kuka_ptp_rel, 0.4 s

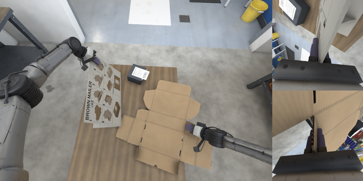R joints 35 68 -99 106 8 -10 100, 320 -320 873, 37 45 -81, 4 87 50, 3. L joints 66 33 -83 47 111 -64 9, 664 277 1020, 6 -50 -86, -9 86 -50, 3. Torso joints 545. Base. Head 3 68. Camera 219 3 1670, 38 2 -92, 6 -100 0

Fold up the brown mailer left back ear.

R: PTP_REL {A1 11.54, A2 -2.67, A3 -10.76, A4 -1.03, A5 6.03, A6 -2.49, A7 -3.41}
R: GRIP(0.0)
L: PTP_REL {A1 0.10, A2 -0.18, A3 0.05, A4 -0.38, A5 0.04, A6 -0.13, A7 -0.19}
L: GRIP(0.0)
